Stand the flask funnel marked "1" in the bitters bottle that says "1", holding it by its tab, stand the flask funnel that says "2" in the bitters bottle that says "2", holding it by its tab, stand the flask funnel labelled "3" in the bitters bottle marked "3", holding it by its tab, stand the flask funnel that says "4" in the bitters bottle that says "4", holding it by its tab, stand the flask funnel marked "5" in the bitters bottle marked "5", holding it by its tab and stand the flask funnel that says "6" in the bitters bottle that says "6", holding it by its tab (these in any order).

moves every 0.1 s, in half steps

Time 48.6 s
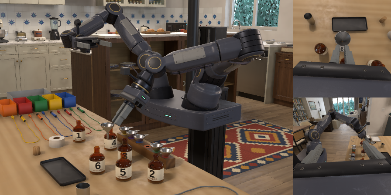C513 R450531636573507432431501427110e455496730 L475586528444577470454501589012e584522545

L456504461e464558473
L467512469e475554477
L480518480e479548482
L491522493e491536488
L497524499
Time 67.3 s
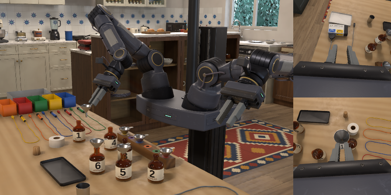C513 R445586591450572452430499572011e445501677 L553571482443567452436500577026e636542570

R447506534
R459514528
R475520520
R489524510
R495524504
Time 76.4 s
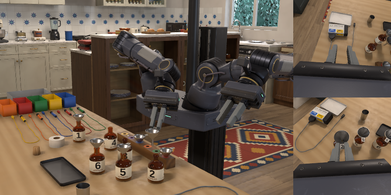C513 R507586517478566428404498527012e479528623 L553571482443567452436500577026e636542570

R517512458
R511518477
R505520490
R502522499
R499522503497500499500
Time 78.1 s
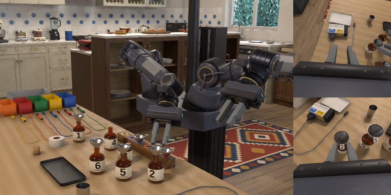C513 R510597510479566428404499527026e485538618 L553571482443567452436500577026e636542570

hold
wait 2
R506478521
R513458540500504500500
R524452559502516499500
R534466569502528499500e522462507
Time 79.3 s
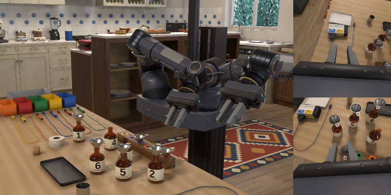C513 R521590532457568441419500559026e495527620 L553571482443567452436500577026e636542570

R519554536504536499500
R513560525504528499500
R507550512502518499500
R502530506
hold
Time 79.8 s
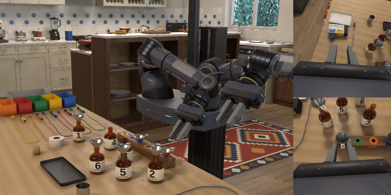C513 R525603538445570455437500577026e505535616 L553571482443567452436500577026e636542570

hold
R496514499
R490530497
R490532495
R492522496
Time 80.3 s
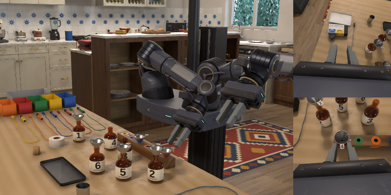C513 R523608537445570455436500577026e504538616 L553571482443567452436500577026e636542570

R496514499
hold
hold
hold
R501496504498500501485
hold
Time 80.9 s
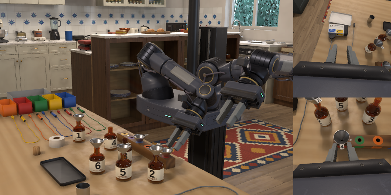C513 R523610536445570455436500577026e504539615 L553571482443567452436500577026e636542570

R501498502
hold
hold
R501498504500500500497
hold
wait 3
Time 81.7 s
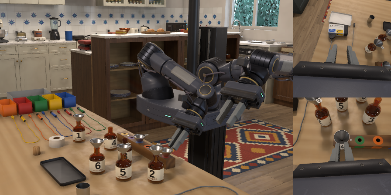C513 R523610536445570454436500577011e505539615 L553571482443567452436500577026e636542570

R499486503
R499470503
R499452503
R498440505499498498500
R488428513499494498500
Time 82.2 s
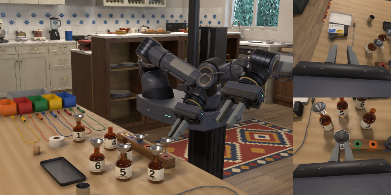C513 R522600537446570454435500576011e503534617 L553571482443567452436500577026e636542570

R472422523500490500500
R452432539500486500500
R439450550500482500500
R428470554499482498500
R423484558501482497500e398462554
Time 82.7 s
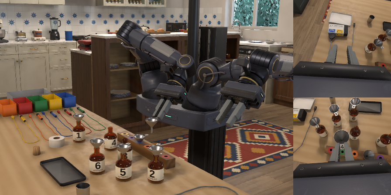C513 R510586546453570447426501567011e482518627 L553571482443567452436500577026e636542570

R422492560502480499500e400470560
R424496560500480500500
R423500558500484500500
R427500557500486500500
R437500549500488500500
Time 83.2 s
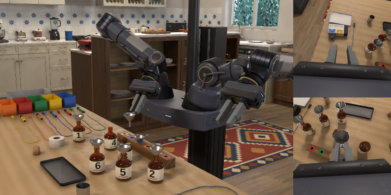C513 R487586563463570439415501553011e459510645 L553571482443567452436500577026e636542570

R454498536499492498500
R476498522
R493498509
hold
hold
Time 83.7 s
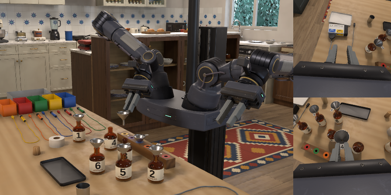C513 R483586566465570438414502551011e454508651 L553571482443567452436500577026e636542570

R479498518
R457500533
R445502541
R449506540
R462512531501500502500e477504530
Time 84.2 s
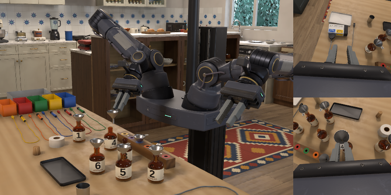C513 R472587574465570438414502551011e448506661 L553571482443567452436500577026e636542570

R476520522
R489524510
R498524505
R501524504
R501524504
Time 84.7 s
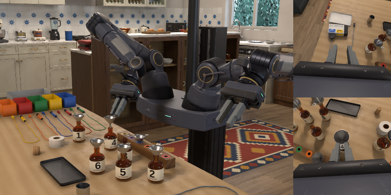C513 R470593576465570438414501551011e445510661 L553571482443567452436500577026e636542570

R499524503
R501522502
R501512502
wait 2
R499498504500500500515
hold
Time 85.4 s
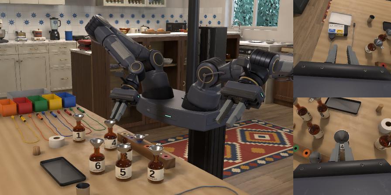C513 R470597576465570439414501551011e445512659 L553571482443567452436500577026e636542570

R501500502
R501500502
hold
hold
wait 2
R508478516
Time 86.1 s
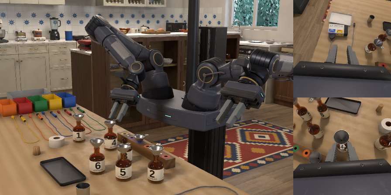C513 R470597576465571439414501551026e445513658 L553571482443567452436500577026e636542570

R520460527500502500500
R548454521500512500500
R572464506500524500500
R583478489500530500500
R580494481502534499500
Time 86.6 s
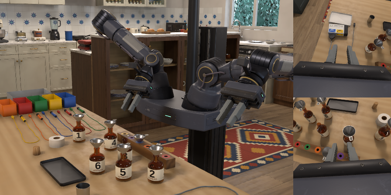C513 R483588578456571444422501563026e455507651 L553571482443567452436500577026e636542570

R575510477502536499500
R573522478500536500500
R561542482500534500500e579550418
R546556487500530500500e564558432
R528558494500522500500
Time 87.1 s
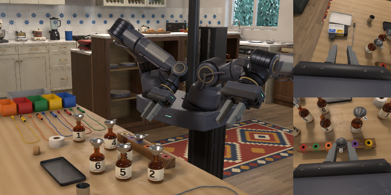C513 R500597572442571461446501584026e475517630 L553571482443567452436500577026e636542570

R513548500500512500500
R504526501500504500500
R501508502
R501498502500500500500
hold
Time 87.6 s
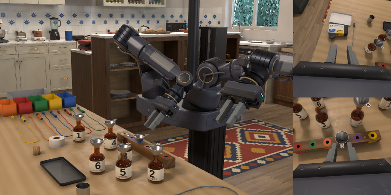C513 R502604572439571465451500587026e479522626 L553571482443567452436500577026e636542570

hold
R496514499
R490530497
R489532498
R491524499
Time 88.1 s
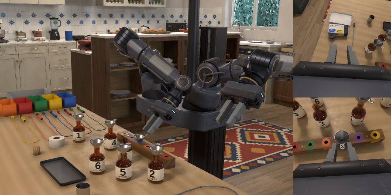C513 R501608571439571465451500587026e479525624 L553571482443567452436500577026e636542570

R496512499
hold
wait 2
R501500504500500500484
hold
hold
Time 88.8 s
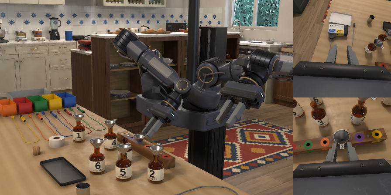C513 R500610570439571465451500587021e479526624 L553571482443567452436500577026e636542570

R499498503
hold
hold
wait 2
R501484502
R501468502
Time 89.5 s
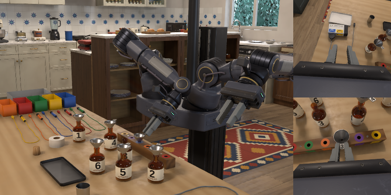C513 R500608570439571465451500587012e479525624 L553571482443567452436500577026e636542570

R501450502500498500500
R499436503500494500500
R493426498500482500500
R486426490500472500500e461460540
R478438476500466500500
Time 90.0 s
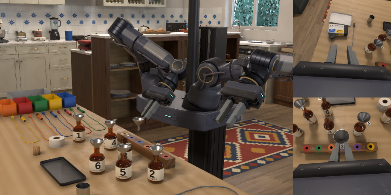C513 R498591568445572457438500578012e473515632 L553571482443567452436500577026e636542570

R476454464500466500500
R474470458500472500500
R475480456500478500500
R487492475500488500500
R495496493
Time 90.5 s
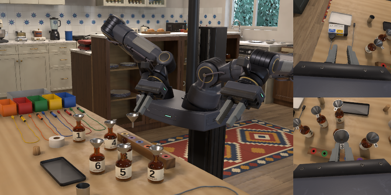C513 R493586559455572447423499564012e465512638 L553571482443567452436500577026e636542570

hold
hold
R490500478
R479500454
R475502443
R476504447
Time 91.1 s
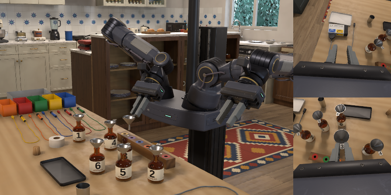C513 R490586552455572447424500565012e466515635 L553571482443567452436500577026e636542570

R483512459
R489520474
R495522491
R497522499
R501524504
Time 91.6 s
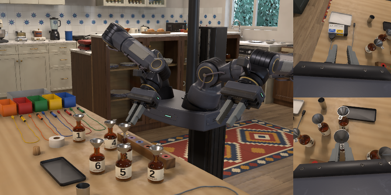C513 R486590544455572447424500565012e467520632 L553571482443567452436500577026e636542570

R501524504
R501524502
R499522503
hold
R501502504
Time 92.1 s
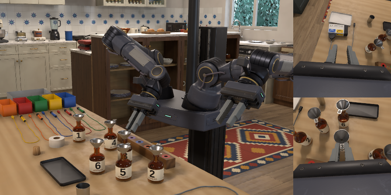C513 R486597544455572447424500564012e467523630 L553571482443567452436500577026e636542570

hold
hold
R499498503500500500514
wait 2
R501498502
hold
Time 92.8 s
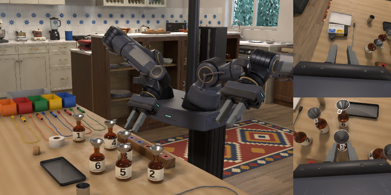C513 R486597544455572447424500564026e467523630 L553571482443567452436500577026e636542570

hold
hold
hold
R509482514
R520464525
R527446533
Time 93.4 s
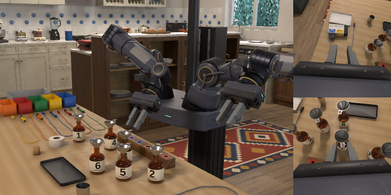C513 R488595545455572447424500564026e467521632 L553571482443567452436500577026e636542570

R528436537
R526428535e504462522
R524424532e504464522
R520434527
R516448522
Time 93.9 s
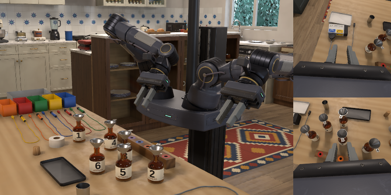C513 R495576554455572447423500564026e468510638 L553571482443567452436500577026e636542570

R509470514
hold
hold
hold
hold
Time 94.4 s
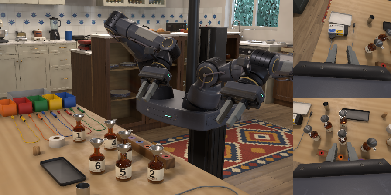C513 R496572555455572447424500564026e468508639 L553571482443567452436500577026e636542570

hold
hold
hold
hold
hold
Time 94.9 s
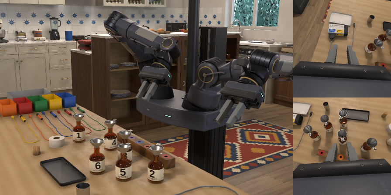C513 R496572555455572447424500564026e468508639 L553571482443567452436500577026e636542570

done
